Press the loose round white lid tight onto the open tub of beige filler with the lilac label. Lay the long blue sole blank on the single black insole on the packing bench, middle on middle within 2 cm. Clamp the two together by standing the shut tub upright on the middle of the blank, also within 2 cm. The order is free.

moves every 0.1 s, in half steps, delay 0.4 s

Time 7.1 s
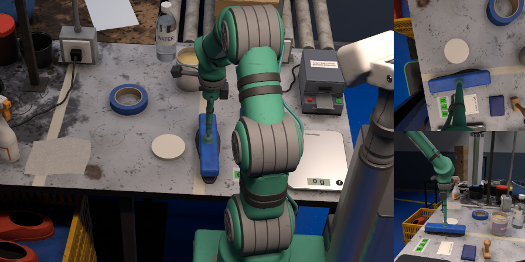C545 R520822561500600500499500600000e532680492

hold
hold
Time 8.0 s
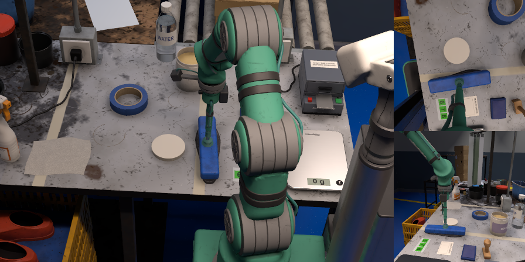C545 R520825561500600500498500600000e532682493

R449480503
R433488505502500500500
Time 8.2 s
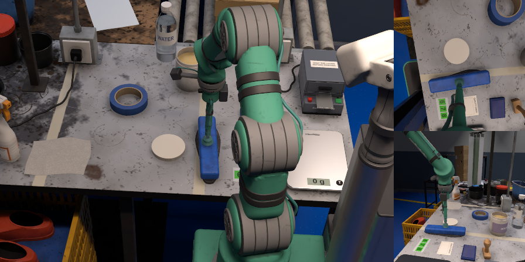C545 R519823561500600500498500600040e532681492

R425496506502500500500
R423504504502500500500
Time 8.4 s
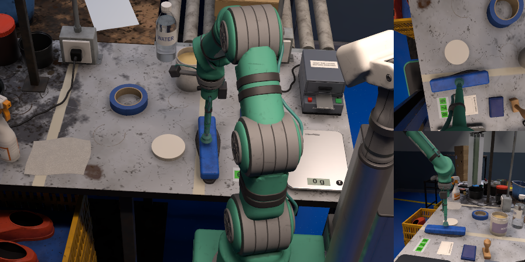C545 R518821561500600500498500600040e531680491

R431514503
R449524501502500502500
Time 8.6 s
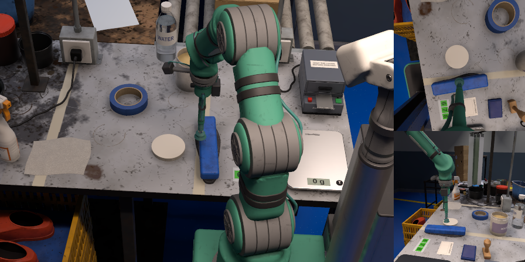C545 R513819562500600501499499600040e530679490

R467528502504500503500
R486522500
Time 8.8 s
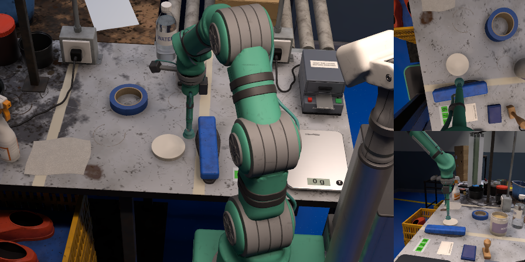C545 R504818562500600502499498600040e526680491

R494514499
R500506500
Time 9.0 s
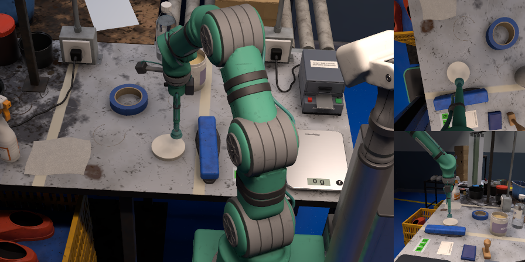C545 R497820563501600502498498600040e523682492

hold
hold
